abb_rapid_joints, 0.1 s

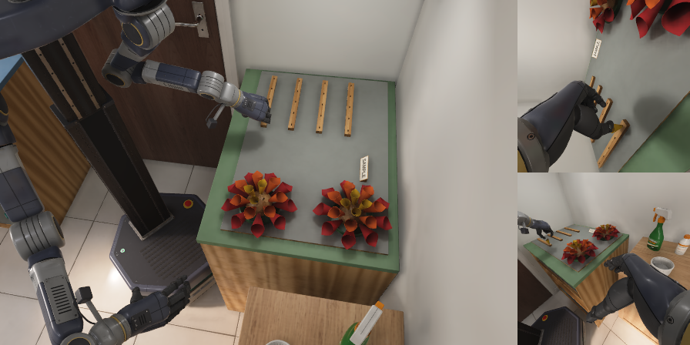R joints 17 44 -11 45 65 -104 -47, 500 -124 174, -55 42 -72, 52 85 10, 96, tips 15 -12 123, 21 106 124, 4 106 125, -13 107 122, -28 104 102. L joints 15 -37 20 123 -13 -48 -7, 212 435 106, -23 44 -87, -90 -43 2, 19, tips 15 -23 124, 15 -71 126, 7 -44 74, -10 -40 66, -22 -39 60. Torso joints 698. Base. Camera 899 -103 1066, -45 34 -83, 65 76 -5
T_ROB_R: MoveAbsJ [16.5,44.3,-11.2,44.8,65.4,-104.0,-46.9], vmax, fine, tool0;
T_ROB_R: g_MoveTo 96.0;
T_ROB_R: Set_thumb [14.9,-12.0,123.1];
T_ROB_R: Set_index [21.1,105.6,124.2];
T_ROB_R: Set_middle [4.0,106.3,125.3];
T_ROB_R: Set_ring [-12.5,106.7,121.6];
T_ROB_R: Set_little [-28.2,104.3,102.2];
T_ROB_L: MoveAbsJ [14.8,-37.4,20.5,122.7,-13.2,-48.3,-6.5], vmax, fine, tool0;
T_ROB_L: g_MoveTo 19.0;
T_ROB_L: Set_thumb [14.7,-23.2,124.0];
T_ROB_L: Set_index [14.9,-70.6,125.6];
T_ROB_L: Set_middle [6.6,-43.8,74.0];
T_ROB_L: Set_ring [-10.2,-40.2,66.3];
T_ROB_L: Set_little [-21.7,-38.7,59.8];
Set_torso [697.9];
Set_base [0.0,0.0,0.0];

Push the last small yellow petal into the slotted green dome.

T_ROB_R: MoveAbsJ [16.5,44.4,-11.2,44.7,65.3,-103.9,-46.9], vmax, fine, tool0;
T_ROB_L: MoveAbsJ [13.1,-40.1,26.5,119.1,-7.5,-41.8,-9.1], vmax, fine, tool0;
T_ROB_L: Set_thumb [14.8,-22.4,124.0];
T_ROB_L: Set_index [14.5,-70.7,125.5];
T_ROB_L: Set_middle [6.5,-43.4,73.7];
T_ROB_L: Set_ring [-10.3,-40.1,66.2];
T_ROB_L: Set_little [-21.4,-38.6,59.8];
